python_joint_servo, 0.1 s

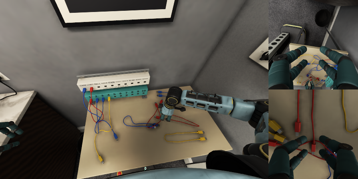R joints 47 64 -77 115 62 -75 -105, 376 -251 835, 0 0 -100, -93 36 0, 26, tips 18 -21 131, 19 21 131, -19 22 131, -19 -21 131. L joints 95 114 -95 119 103 -86 -165, 304 439 1021, 5 -26 -96, 99 16 1, 28, tips 18 22 131, 19 -22 131, -19 -21 131, -19 22 131. Torso joints 753. Base. Camera 127 -12 1449, 63 -11 -77, -17 -99 0
right.servo_j([0.822, 1.108, -1.343, 2.012, 1.076, -1.315, -1.836])
right.gripper.move(0.026)
right.move_thumb(0.018, -0.021, 0.131)
right.move_index(0.019, 0.021, 0.131)
right.move_middle(-0.019, 0.022, 0.131)
right.move_ring(-0.019, -0.021, 0.131)
left.servo_j([1.661, 1.986, -1.660, 2.085, 1.793, -1.507, -2.887])
left.gripper.move(0.028)
left.move_thumb(0.018, 0.022, 0.131)
left.move_index(0.019, -0.022, 0.131)
left.move_middle(-0.019, -0.021, 0.131)
left.move_ring(-0.019, 0.022, 0.131)
torso.move(0.753)
base.move(0.000, 0.000, 0.000)

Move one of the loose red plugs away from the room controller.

right.servo_j([0.795, 1.073, -1.355, 1.970, 1.041, -1.294, -1.774])
right.gripper.move(0.027)
right.move_thumb(0.019, -0.022, 0.131)
left.gripper.move(0.078)
left.move_thumb(0.018, 0.051, 0.131)
left.move_index(0.019, -0.051, 0.131)
left.move_middle(-0.019, -0.051, 0.131)
left.move_ring(-0.019, 0.051, 0.131)
